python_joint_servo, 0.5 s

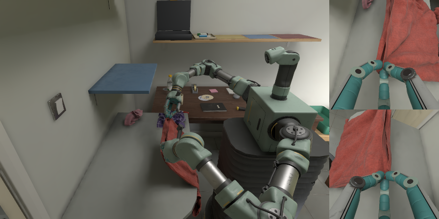R joints 111 54 -108 108 -70 47 -131, 527 -129 990, 25 70 -67, 94 -34 0, 2, tips 0 -7 148, 7 6 148, -7 5 148. L joints 76 58 -59 111 -102 75 -123, 528 178 990, 35 -65 -67, -88 -47 0, 0, tips 0 5 148, 10 -6 149, -6 -3 149. Torso joints 266. Base. Camera 496 806 1543, 5 -88 -48, -100 -5 -2
right.servo_j([1.939, 0.935, -1.892, 1.880, -1.221, 0.823, -2.288])
right.gripper.move(0.002)
right.move_thumb(0.000, -0.007, 0.148)
right.move_index(0.007, 0.006, 0.148)
right.move_middle(-0.007, 0.005, 0.148)
left.servo_j([1.321, 1.015, -1.021, 1.931, -1.779, 1.309, -2.154])
left.gripper.move(0.000)
left.move_thumb(0.000, 0.005, 0.148)
left.move_index(0.010, -0.006, 0.149)
left.move_middle(-0.006, -0.003, 0.149)
torso.move(0.266)
base.move(0.000, 0.000, 0.000)

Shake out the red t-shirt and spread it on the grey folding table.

right.servo_j([1.880, 0.915, -1.912, 1.862, -1.258, 0.745, -2.243])
right.gripper.move(0.034)
right.move_thumb(0.000, 0.019, 0.129)
right.move_index(-0.024, -0.014, 0.120)
right.move_middle(0.024, -0.013, 0.120)
left.servo_j([1.263, 1.001, -1.038, 1.903, -1.809, 1.250, -2.156])
left.gripper.move(0.042)
left.move_thumb(0.000, -0.023, 0.129)
left.move_index(-0.026, 0.015, 0.119)
left.move_middle(0.029, 0.017, 0.117)
